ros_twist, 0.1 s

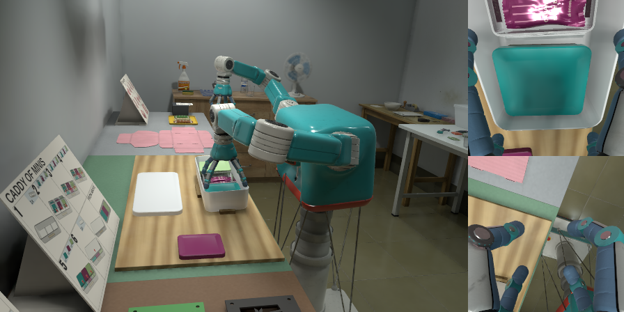R 331 -443 993, 1 0 -100, -90 43 0, 64, tips 0 -39 123, 38 0 123, 0 38 123, -39 0 123. L 396 146 883, -6 -4 -100, -72 -69 7, 126, tips 0 84 116, 85 0 116, 0 -85 115, -84 0 117. Base. Camera 569 1295 1323, -17 -94 -30, -99 16 5

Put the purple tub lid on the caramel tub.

right_twist: {linear: {x: 0.000, y: 0.000, z: 0.000}, angular: {x: 0.00, y: 0.00, z: 0.00}}
right_gripper: {position: 0.064}
right_thumb: {thumb_x: 0.000, thumb_y: 0.000, thumb_z: 0.000}
right_index: {index_x: 0.000, index_y: 0.000, index_z: 0.000}
right_middle: {middle_x: 0.000, middle_y: 0.000, middle_z: 0.000}
right_ring: {ring_x: 0.000, ring_y: 0.000, ring_z: 0.000}
left_twist: {linear: {x: 0.069, y: 0.173, z: 0.032}, angular: {x: 0.00, y: 0.00, z: 0.05}}
left_gripper: {position: 0.126}
left_thumb: {thumb_x: 0.000, thumb_y: 0.000, thumb_z: 0.000}
left_index: {index_x: 0.000, index_y: 0.000, index_z: 0.000}
left_middle: {middle_x: 0.000, middle_y: 0.000, middle_z: 0.000}
left_ring: {ring_x: 0.020, ring_y: 0.000, ring_z: 0.015}
cmd_vel: {linear: {x: 0.000, y: 0.000}, angular: {z: 0.00}}
